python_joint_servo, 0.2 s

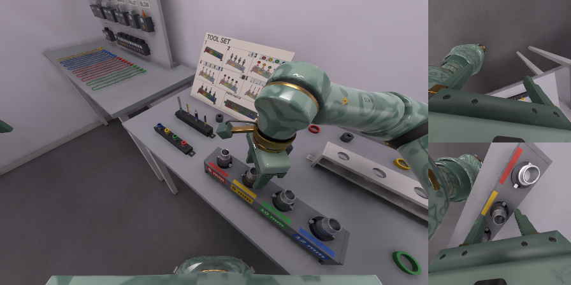R joints 91 32 -72 132 -135 131 -42, 345 -101 983, 0 2 -100, 100 7 0, 62. L joints 154 88 -108 126 -139 163 -109, 313 401 1113, 0 1 -100, 98 19 0, 110. Torso joints 273. Base. Head 0 50. Camera 170 0 1304, 64 0 -76, 0 -100 0
right.servo_j([1.591, 0.559, -1.260, 2.308, -2.351, 2.280, -0.740])
right.gripper.move(0.062)
left.servo_j([2.695, 1.539, -1.885, 2.197, -2.430, 2.846, -1.901])
left.gripper.move(0.110)
torso.move(0.273)
base.move(0.000, 0.000, 0.000)
head.move(-0.001, 0.869)

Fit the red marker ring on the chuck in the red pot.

right.servo_j([1.667, 0.612, -1.224, 2.266, -2.274, 2.305, -0.828])
left.servo_j([2.695, 1.538, -1.884, 2.197, -2.427, 2.844, -1.898])
